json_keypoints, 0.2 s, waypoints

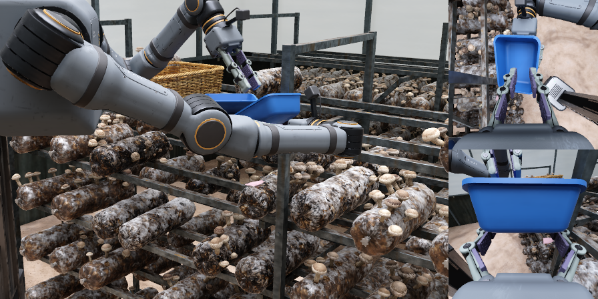R 506 172 1247, -52 85 -4, 85 51 -10, 97. L 460 199 1341, 44 -45 -78, -76 -65 -5, 25. Camera 227 -1112 1539, 13 96 -26, 99 -13 1
{"right": {"points": [567.9, 69.6, 1251.6, 455.8, 142.0, 1252.5, 555.2, 201.9, 1240.9]}, "left": {"points": [408.0, 253.7, 1433.7, 443.4, 184.6, 1339.5, 477.5, 213.9, 1341.6]}}

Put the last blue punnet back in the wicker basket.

{"right": {"points": [568.6, 69.5, 1251.0, 457.5, 142.5, 1252.1, 555.2, 201.4, 1240.8]}, "left": {"points": [404.0, 228.8, 1422.6, 438.3, 151.8, 1334.3, 474.3, 178.8, 1336.3]}}
